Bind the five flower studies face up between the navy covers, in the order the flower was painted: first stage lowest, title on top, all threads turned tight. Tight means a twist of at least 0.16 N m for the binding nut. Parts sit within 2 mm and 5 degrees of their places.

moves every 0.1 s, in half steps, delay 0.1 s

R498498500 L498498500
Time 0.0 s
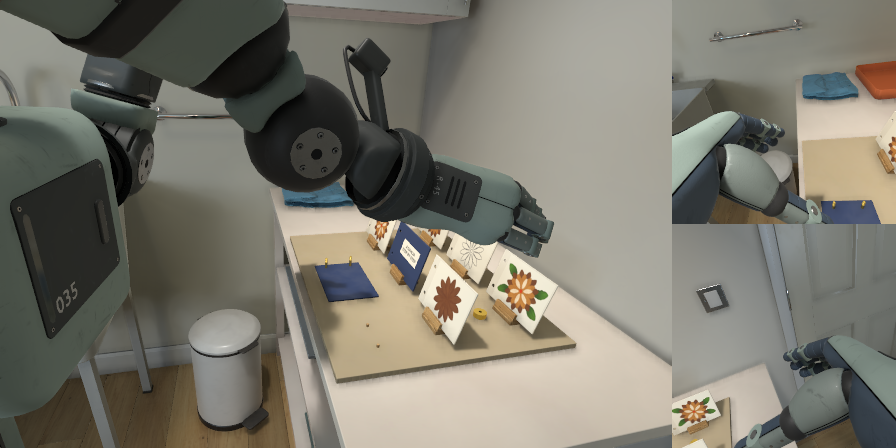C523 R531533338538551578589504454081t513490603i518589604m503590605r489590602e471482255 L485554441550577540562501421081t513510603i518411604m503411605r489410602e443467404

B500501503
B502503510
B503506520
B504510531
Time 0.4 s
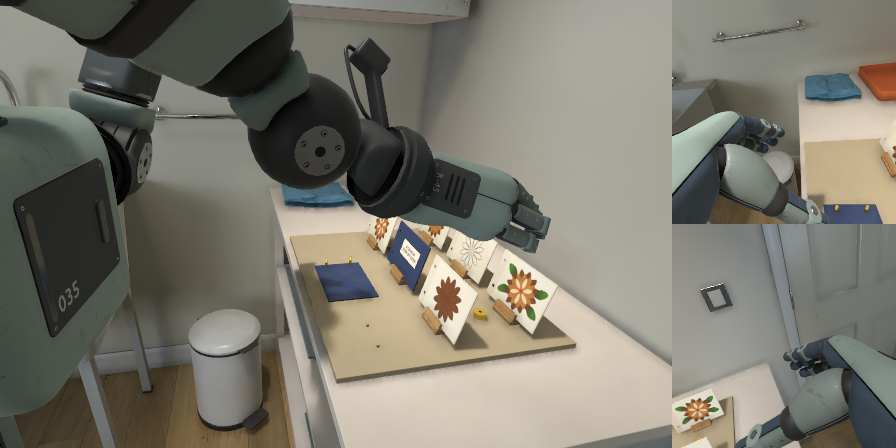C523 R532533341536550578590504456081t513490603i518589604m503590605r489590602e472482257 L483553443549577541563501423081t513510603i518411604m503411605r489410602e442467405

B506514541
B507516549
B508518557
B508521564
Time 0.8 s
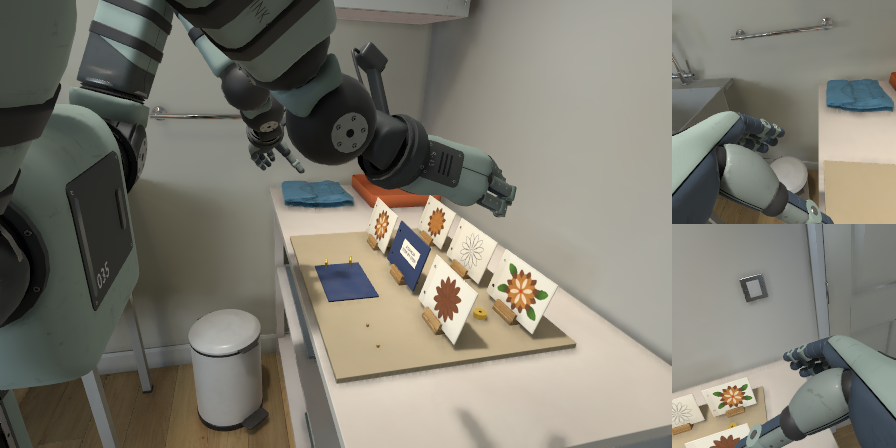C523 R532533364526551582595504468081t513490603i518589604m503590605r489590602e482482271 L471554459543577547573501432081t513510603i518411604m503411605r489410602e436467415

B509523570
B510524574
B510525577
B510526579
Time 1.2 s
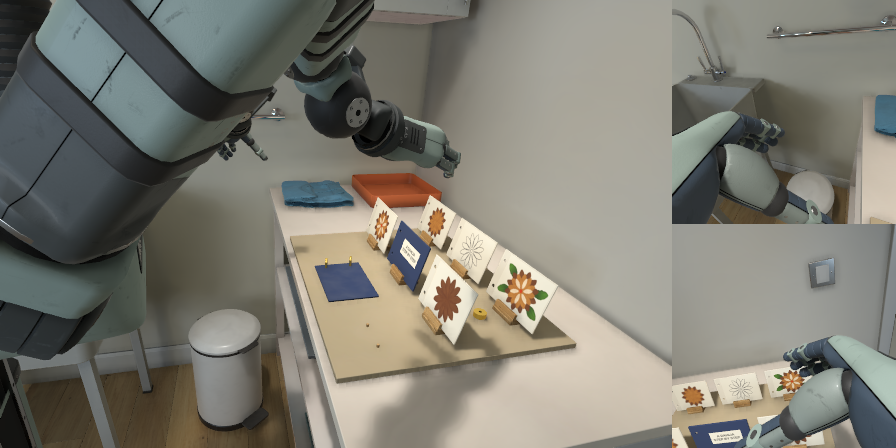C523 R526533400508551586599504489081t513490603i518589604m503590605r489590602e497482298 L446553480532577555586501449081t513510603i518411604m503411605r489410602e421467429

B510526580
L496500498 B510525579
B510525578
B510524574
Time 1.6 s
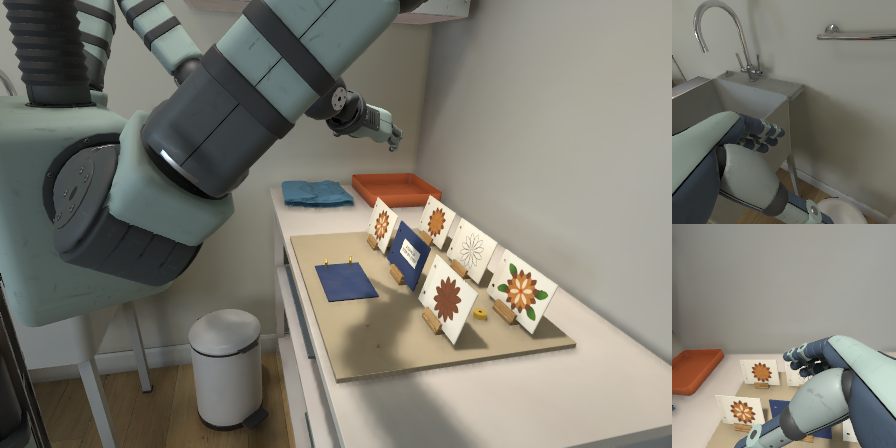C523 R510533439487551585599504513081t513490603i518589604m503590605r489590602e506482332 L413554497518577561596500471081t513510603i518411604m503411605r489410602e401467442

B509523569
B508520563
B508518556
B507515548
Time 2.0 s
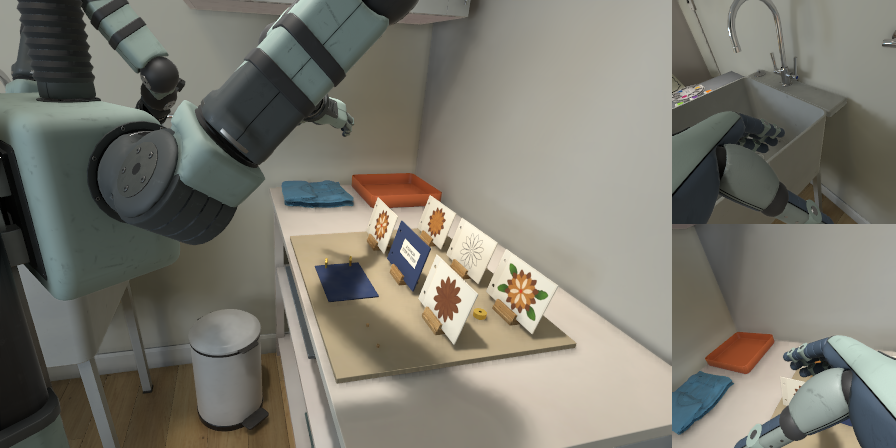C523 R489533468470551581594504533081t513490603i518589604m503590605r489590602e507482364 L382554505506577563600500491081t513510603i518411604m503411605r489410602e382467448

B506513539
B504509530
B503506520
B501503510
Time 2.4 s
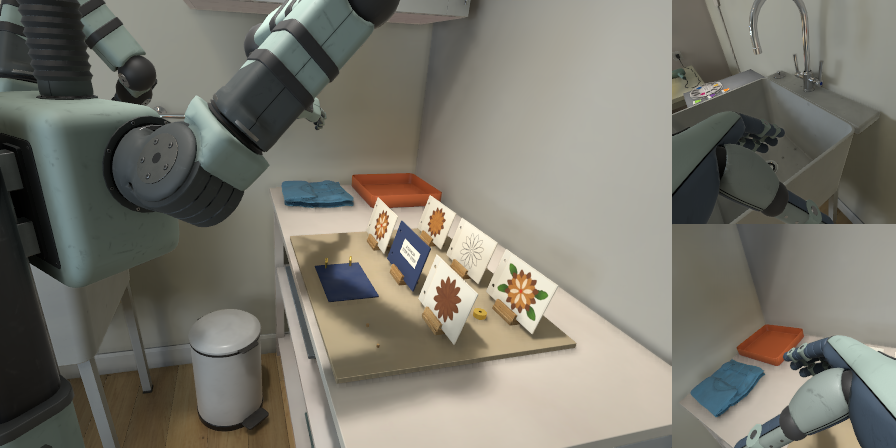C523 R475533482461551577590504543081t513490603i518589604m503590605r489590602e505482382 L365554507499577563600500502081t513510603i518411604m503411605r489410602e370467451

hold
hold
hold
hold
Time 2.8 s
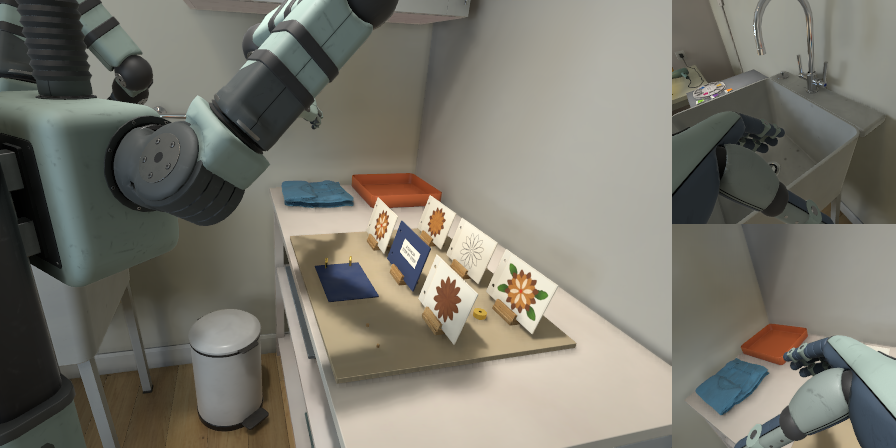C523 R474533482460550577590504544081t513490603i518589604m503590605r489590602e504482384 L364554506498577564600501503081t513510603i518411604m503411605r489410602e368467451

hold
R498500498
hold
hold
hold
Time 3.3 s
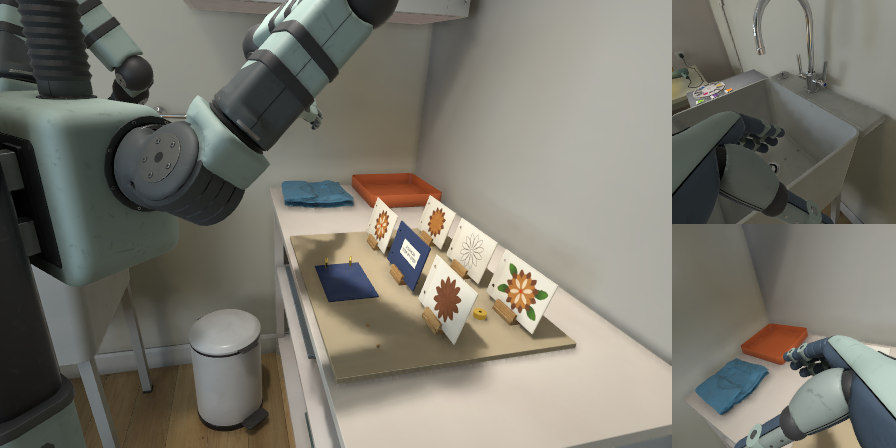C523 R474533482460551577590504544081t513490603i518589604m503590605r489590602e504482385 L364554506498577564600501503081t513510603i518411604m503411605r489410602e368467451

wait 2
Ri501500500r500489501
Rm501500500r500467495
Ri502500500m502500500r501448473
Rr502456458
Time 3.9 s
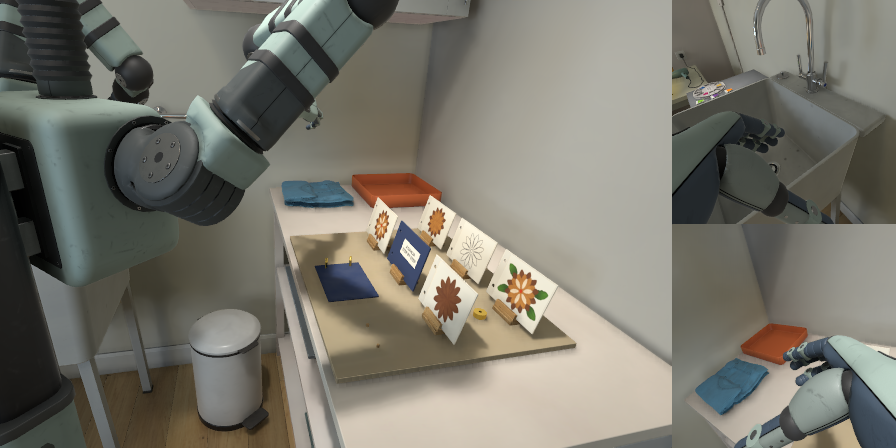C523 R474533482460551577590504544081t513490603i519589604m504590605r489567601e504482385 L364554506498577564600501503081t513510603i518411604m503411605r489410602e368467451

Rr502478460
hold
hold
R512504494t500501500i500497501m500499500
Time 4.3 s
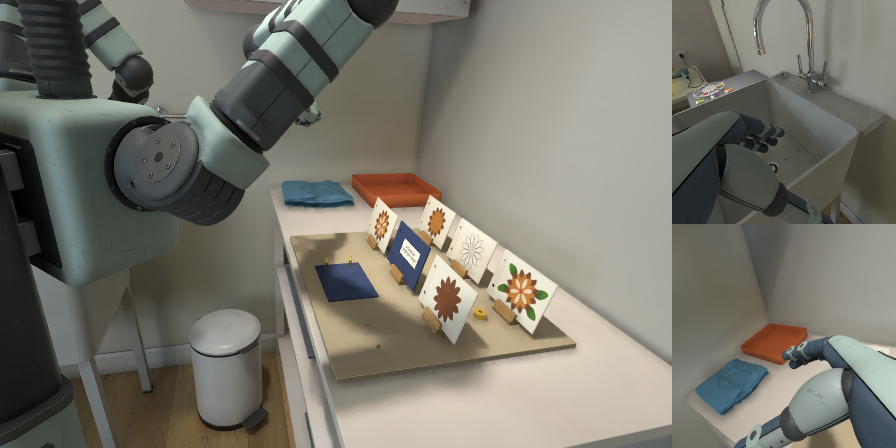C523 R474533482460551577590504544081t513489603i520589604m505590605r492533557e504482385 L364554506498577564600501503081t513510603i518411604m503411605r489410602e368467451

R528510489498502500500t500504501i500493501m500496500r500500499
R556520481494504500500t500507501i500490501m500492500
R578528475492504502500t500509501i500489500m500490500
R589534470490504502500t500511501i500490500m500489500
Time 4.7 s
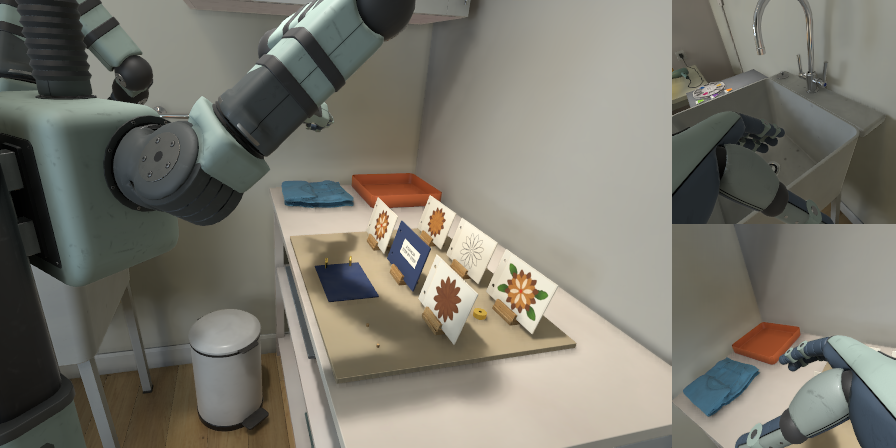C523 R483537480462553576591505542075t513495604i520580606m505584605r492533556e509485381 L364554507498577563600500503081t513510603i518411604m503411605r489410602e368467451

R595534470490504500500t500511500i500490500m500489500
R595534470490504500500t500511500i500490500m500489500
R593534470490506502500t500510500i500489500m500489500
R593534470490506502500t500510500i500489500m500489500
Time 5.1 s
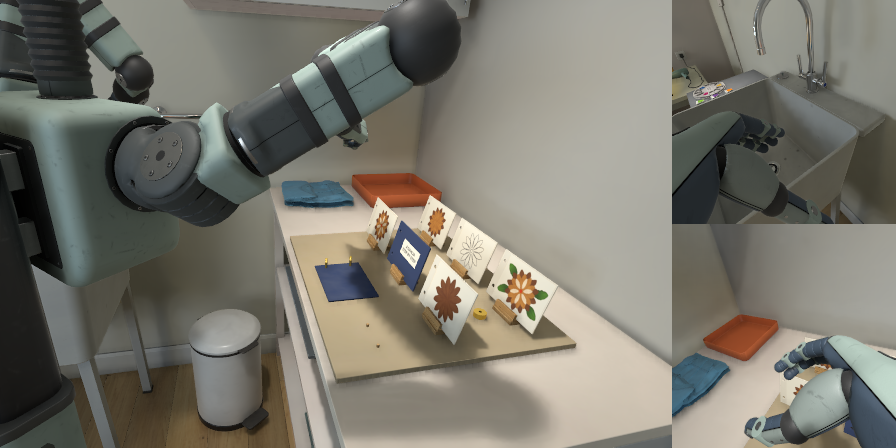C523 R504544474463558573592509539049t513508605i520567606m505570605r492533556e519496369 L364554506498577564600501503081t513510603i518411604m503411605r489410602e368467451

R593534470490506500500t500510500m500489500e523550460
R594534472490504500500t500510500i500495500m500495500
R594534472490504500500t500505500i500496500m500495500
R593534470490506500500t500504500m500496500
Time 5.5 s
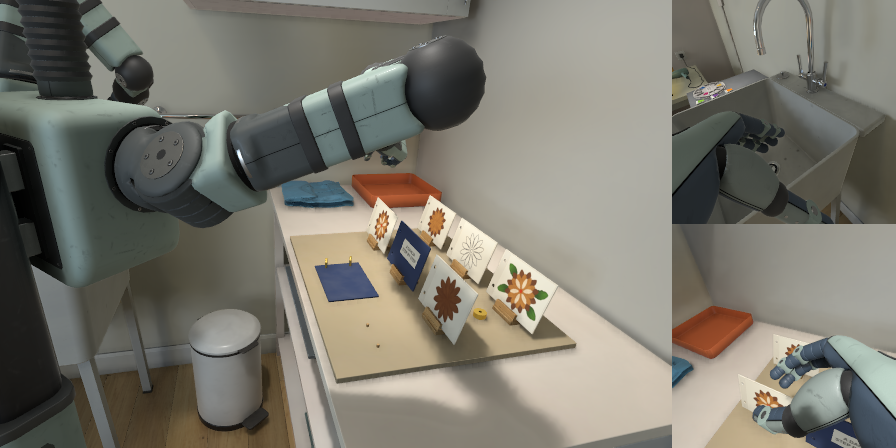C523 R525552468465563570593513535027t513519605i520558606m505560605r492533556e524507359 L364554506498577564600501503081t513510603i518411604m503411605r489410602e368467451

R593534470490506502500t500504499i500497499m500497499
R594534472490506502500t501516496i499492498m500493498r500500498
R594534472490506500500t500501500i500499500m500499500r500501500
R592532472492504500500t500507498i500497499m500496499r500501499
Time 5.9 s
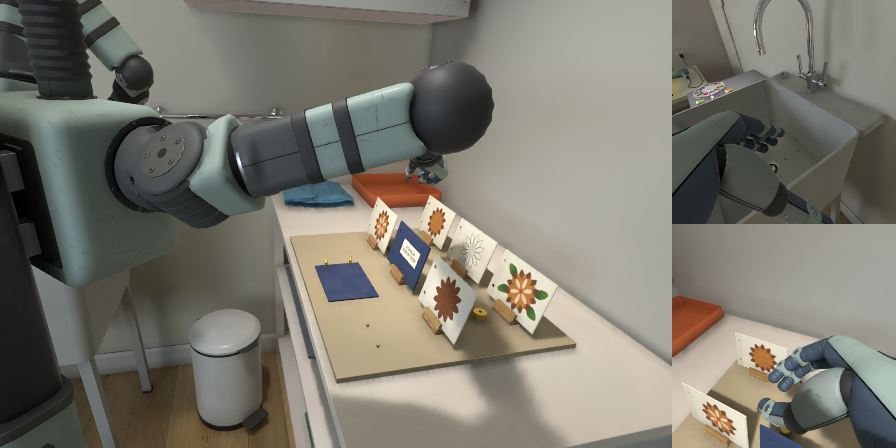C523 R546560463467567566594517530012t513528603i519552604m505554604r492533555e526512355 L364554506498577564600501503081t513510603i518411604m503411605r489410602e368467451

R591534470490504500500t499494502i501504501m500502501r500500501
R591532470490506500500m500502501
R592532472490506500500t500495501
R592532472492506500500
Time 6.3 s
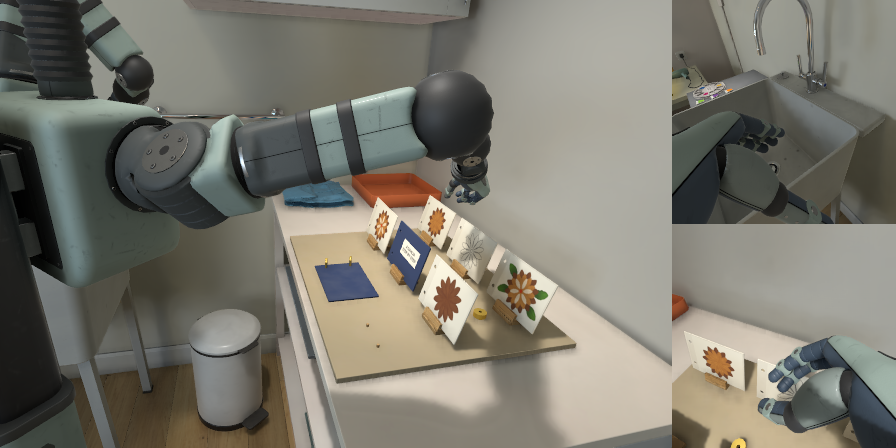C523 R567568457469572562595519525017t512525605i520555605m505555605r492534555e527514358 L364554506498577564600501503081t513510603i518411604m503411605r489410602e368467451

R588534472492506500500
R576532477492504500500
R558530481494504500500
R534522487496504500500
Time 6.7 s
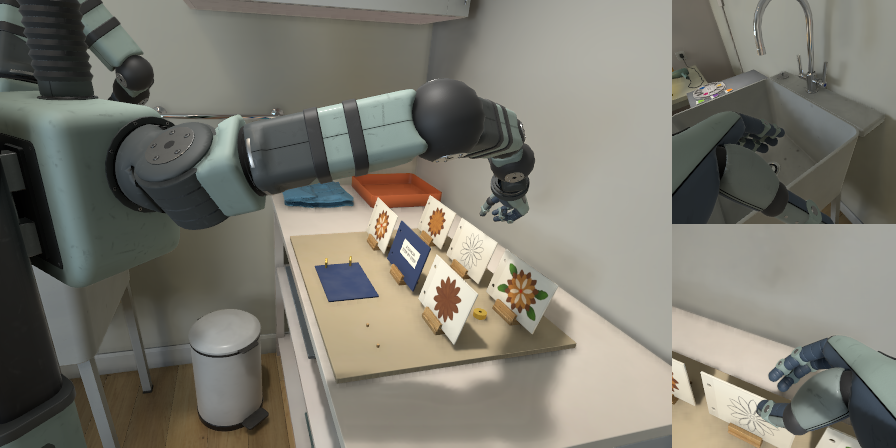C523 R585576452470575559595522521019t513523604i520555605m505555605r492534556e528517366 L364554506498577564600501503081t513510603i518411604m503411605r489410602e368467451

R516514492
hold
hold
hold
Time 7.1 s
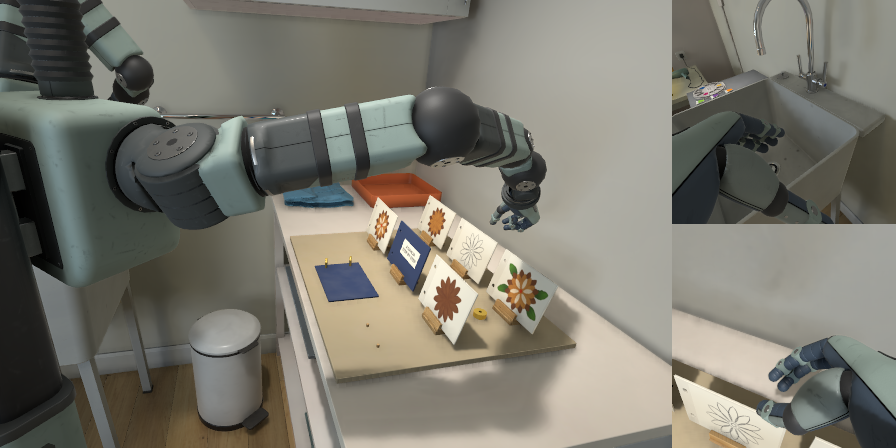C523 R589579450471576558596522520019t513523604i520555605m505555605r492534556e528519370 L364554506498577564600501503081t513510603i518411604m503411605r489410602e368467451

hold
hold
R494496498
hold
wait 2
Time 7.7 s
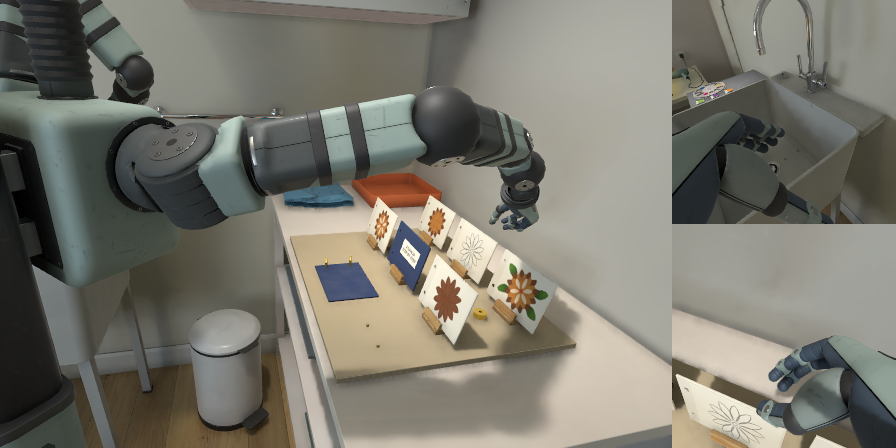C523 R589579450471576558596522520019t513523604i520555605m505555605r492534556e528519369 L364554506498577564600501503081t513510603i518411604m503411605r489410602e368467451

R496502500
R494508500
R492518498498498498500
R490526496
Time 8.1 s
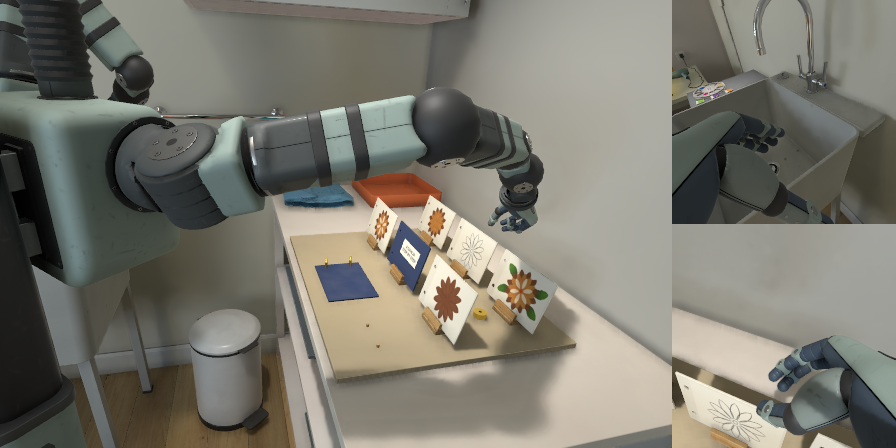C523 R588580450471576558596522520019t513523604i520555605m505555605r492534556e528519369 L364554506498577564600501503081t513510603i518411604m503411605r489410602e368467451

R488530496
R486532496t500501500i500498500m500498500
R488528496t500505500i500496500m500495500
R490524496t500504499i499498499m500498499r500500499
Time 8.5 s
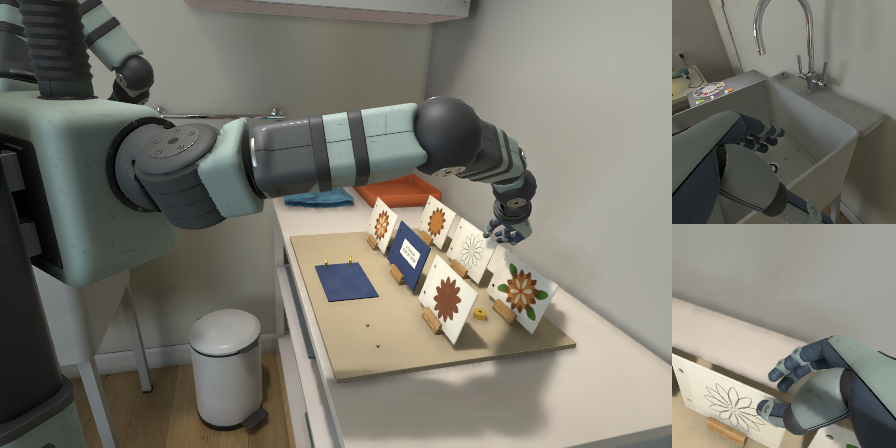C523 R586587450471576557596522520018t513524604i520554605m505555605r492534556e529521368 L364554506498577564600501503081t513510603i518411604m503411605r489410602e368467451

R494516498t500501500i500499500m500499500r499500500
R494508500t500502500i500496500m500497500
R496502500t500502500m500496500
Rt500503500i500495500m500495500
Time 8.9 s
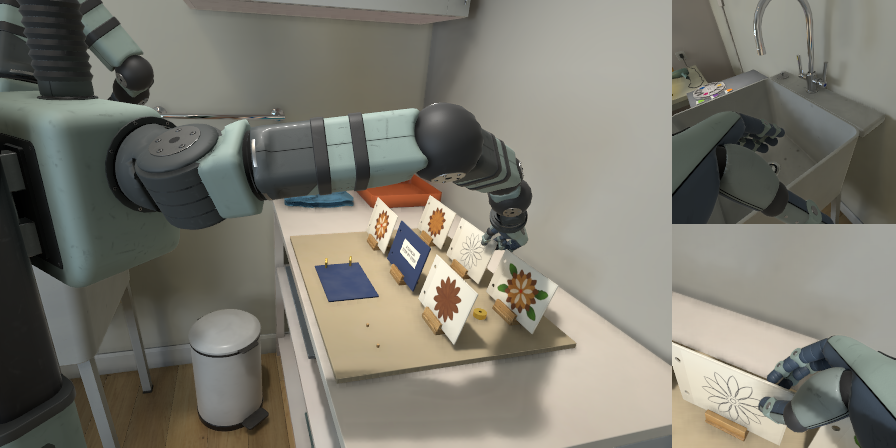C523 R586591449471576557596522520011t513527604i520551605m505551605r491534555e529523368 L364554506498577564600501503081t513510603i518411604m503411605r489410602e368467451

R496498498t500503500i500495500m500495500r501500500
Rt500503500i500495500m500495500
Rt500503501i500494500m500495500
Rt500503501m500496500
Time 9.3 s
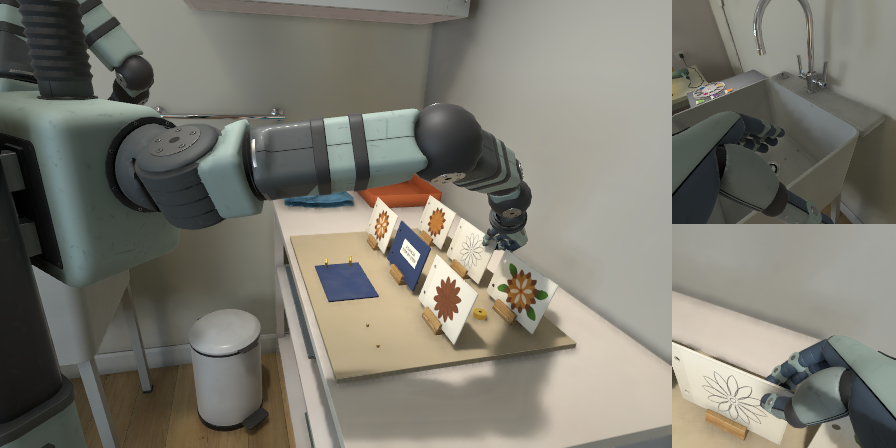C523 R585591449471576557596522520002t513530604i520545606m505545605r492534555e529523368 L364554506498577564600501503081t513510603i518411604m503411605r489410602e368467451

Rt499500500i499498500m500499500
Rt500505498i499498499m500498499r500500499
R498496500t501510496i498496498m500497497r500500498
R500490500i499496498m500496497r500500497
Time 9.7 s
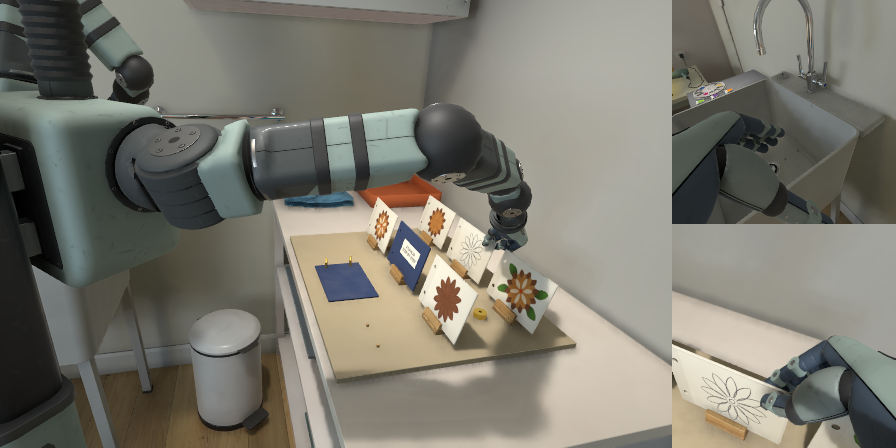C523 R585591449471576557596522520000t513531605i520543606m505543606r492534555e529523368 L364554506498577564600501503081t513510603i518411604m503411605r489410602e368467451

R500480500i499495498m499495498
R498462500498500504500r500500498
R492446500496500508500r500500498
R476432498494502516500m500496498r500500498
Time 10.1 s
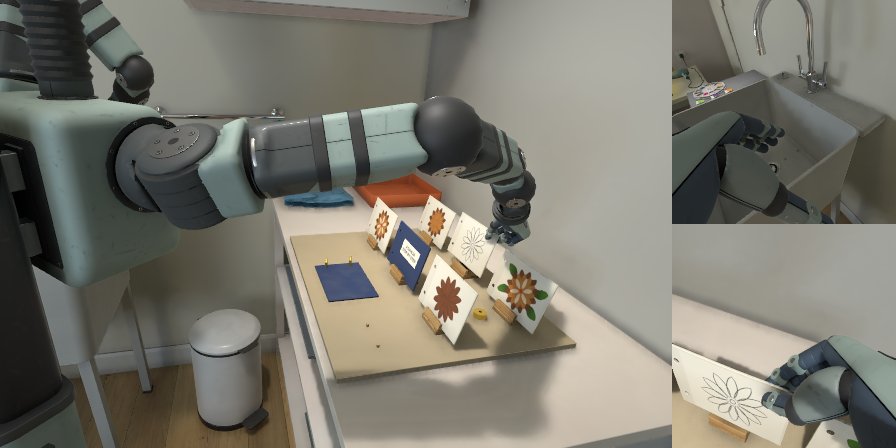C523 R586585449469576557595524520000t513532604i520543605m505543605r492534552e529521368 L364554506498577564600501503081t513510603i518411604m503411605r489410602e368467451

R458426495492502526500t501508498r500500498
R444428491491502532500t501507498i499496499r500500498e490464508
R438438489489504534500
R430452487487504536500
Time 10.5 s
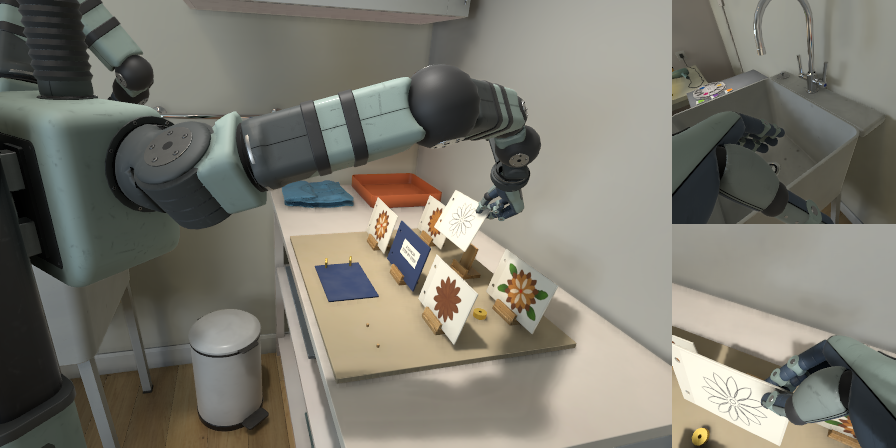C523 R576570448456572553589543516000t513532604i520543606m505543605r492534550e527513368 L364554506498577564600501503081t513510603i518411604m503411605r489410602e368467451

R424466487487502536500r500501499
R420480487489502534500
R418490486489502534500
R416496484489502536500m500497499r499501499
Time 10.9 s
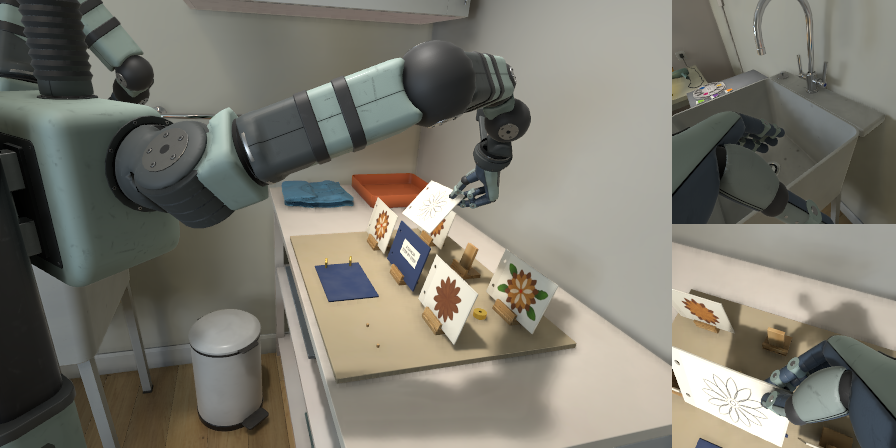C523 R560564445439563548575566509000t513531605i520543606m505543605r492535549e525507368 L364554506498577564600501503081t513510603i518411604m503411605r489410602e368467451

R414502484489502536500
R416508486489502536500
R420518485489502534500
R426532487489502532500
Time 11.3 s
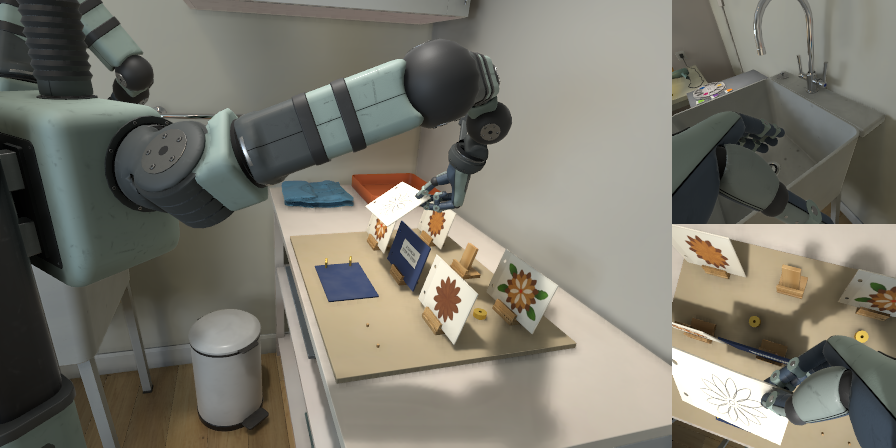C523 R542565441425549544555584500000t513532605i520542606m506543606r491535548e525507365 L364554506498577564600501503081t513510603i518411604m503411605r489410602e368467451

R432548487489502532500
R440564489491502530500
R446578489491502528500
R454586491492502526500
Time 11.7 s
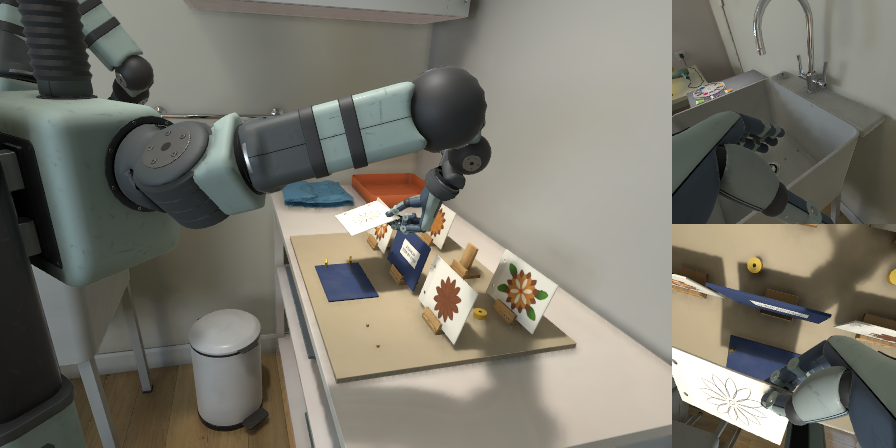C523 R528577439416534542534594492000t513532605i520542606m506543606r491535548e527513363 L364554506498577564600501503081t513510603i518411604m503411605r489410602e368467451

R460588491492502524500
R468578493494502518500
R478562494496502512500
R488540496
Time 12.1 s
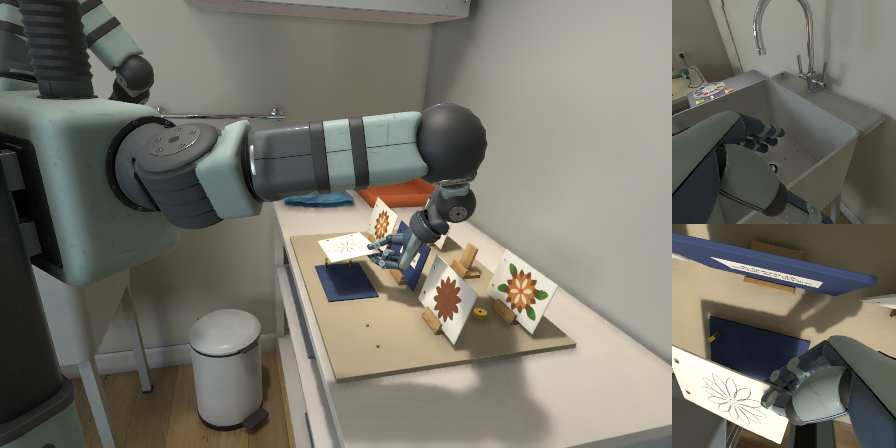C523 R520594437412522541518597487000t513532605i520542606m506543606r491535548e529523365 L364554506498577564600501503081t513510603i518411604m503411605r489410602e368467451

R494522498
hold
R498500500500500500500
hold
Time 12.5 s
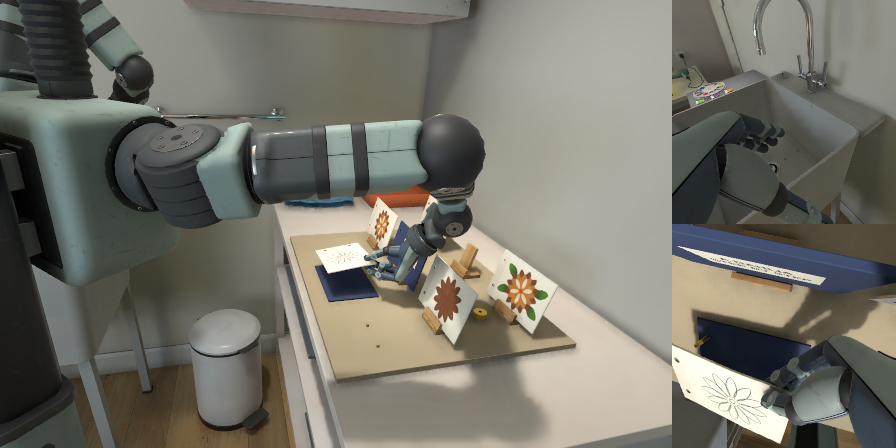C523 R519599437412521542517598486000t513532605i520542606m506543606r491535548e530526366 L364554506498577564600501503081t513510603i518411604m503411605r489410602e368467451

hold
R498498498498500500500
R500498498494500500500
R500500498490502502500
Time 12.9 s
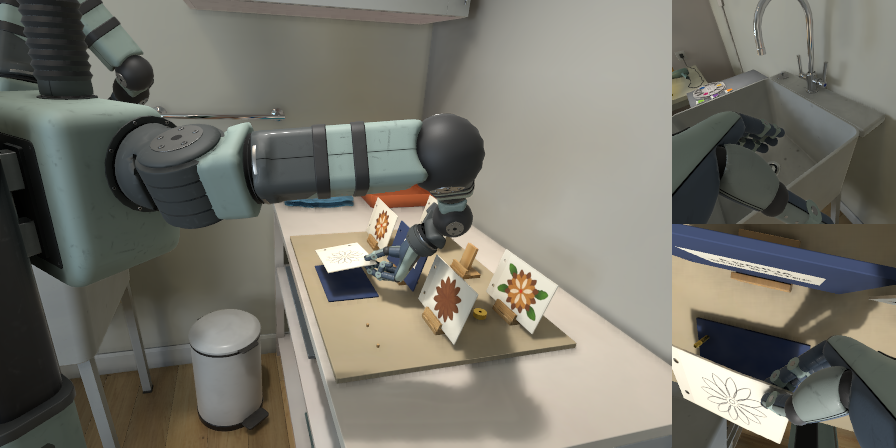C523 R519599437411521541516598485000t513532605i520542606m506543606r491535548e530526366 L364554506498577564600501503081t513510603i518411604m503411605r489410602e368467451

R502502496486502502500
R500504496486502500500
R500506500490502500500
R498510500494500500500
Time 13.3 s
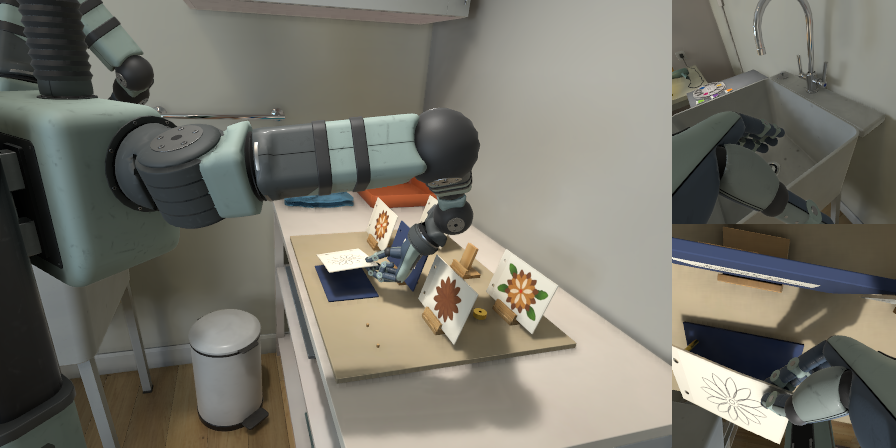C523 R520600436412524541515596476000t513532605i520542606m506543606r491535548e529525370 L364554506498577564600501503081t513510603i518411604m503411605r489410602e368467451

R496512500496500498500
R496510500496500498500
R498508500496500498500t501508497i499497499m499496497
R498506500
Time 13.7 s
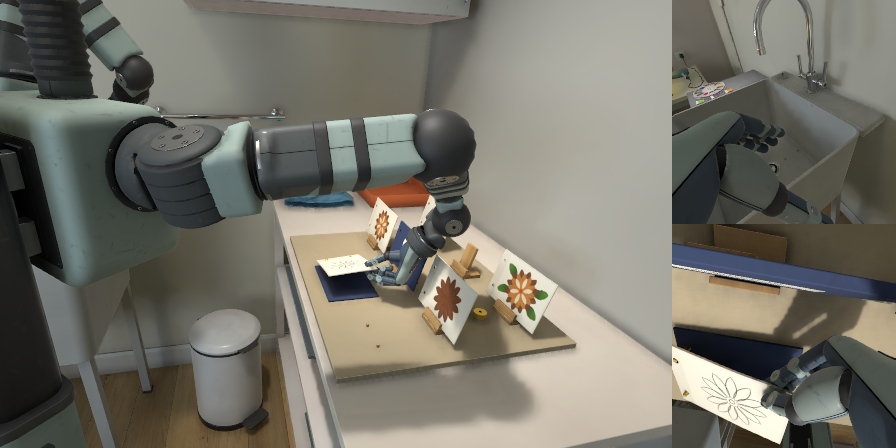C523 R520602436412526540516595472000t513532604i520542606m506543606r491535548e529525373 L364554506498577564600501503081t513510603i518411604m503411605r489410602e368467451

R498504500498500500500
hold
hold
hold
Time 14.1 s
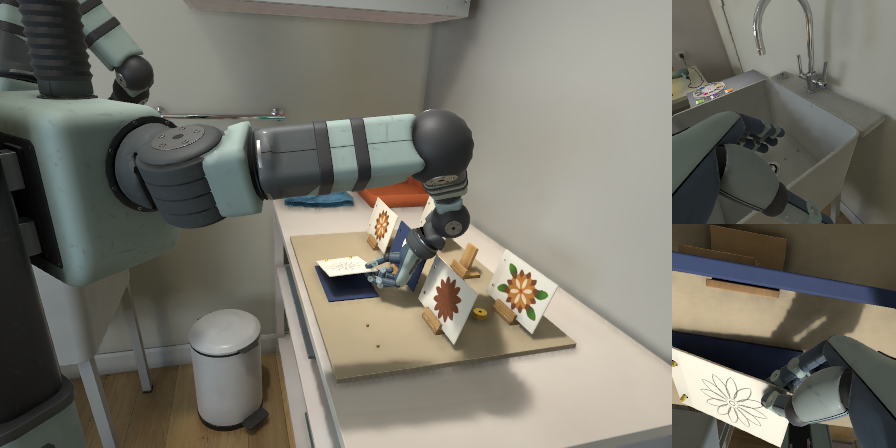C523 R520603437412527539516594471000t513532604i520543606m505543605r491535548e529526374 L364554506498577564600501503081t513510603i518411604m503411605r489410602e368467451

R496498498500500498500t500504499i500498499m500498499
Rt500500501i500501500m500499500
R498498500500500496500t500499500m500501500
R498500500498498494500
